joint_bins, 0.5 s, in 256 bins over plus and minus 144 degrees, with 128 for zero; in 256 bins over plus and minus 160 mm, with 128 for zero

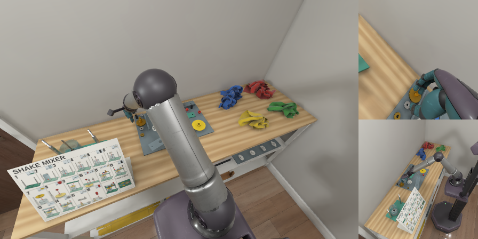R joints -18 43 -3 87 0 13 3, 655 178 184, -1 0 -100, 98 22 -1, 27, tips 15 26 124, 24 68 125, 7 68 125, -10 40 66, -21 39 60. Torso joints 809. Base. Camera 15 126 832, 61 -25 -75, -37 -93 0

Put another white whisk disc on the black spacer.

139 135 131 129 127 120 124 71 128 128 128 128 128 128 128 128 128 128 128 128 128 128 128 128 128 128 128
